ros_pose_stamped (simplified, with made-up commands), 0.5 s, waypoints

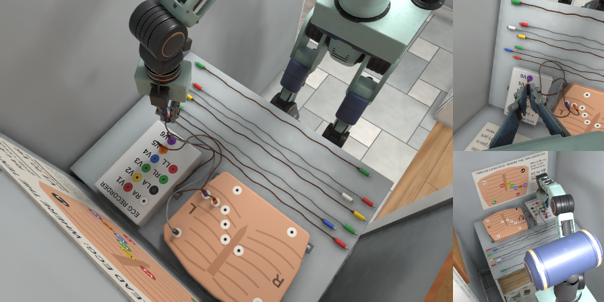R 616 -189 190, 7 -16 -98, -48 86 -18, 10. Base. Camera 800 171 828, -28 -28 -92, -61 79 -5
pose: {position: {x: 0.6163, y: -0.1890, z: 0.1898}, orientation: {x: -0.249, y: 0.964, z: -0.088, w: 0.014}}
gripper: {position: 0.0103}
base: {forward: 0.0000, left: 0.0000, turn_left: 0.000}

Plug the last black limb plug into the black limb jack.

pose: {position: {x: 0.7168, y: -0.1563, z: 0.1693}, orientation: {x: -0.159, y: 0.973, z: -0.033, w: 0.166}}
gripper: {position: 0.0000}
base: {forward: -0.0006, left: 0.0001, turn_left: 0.000}
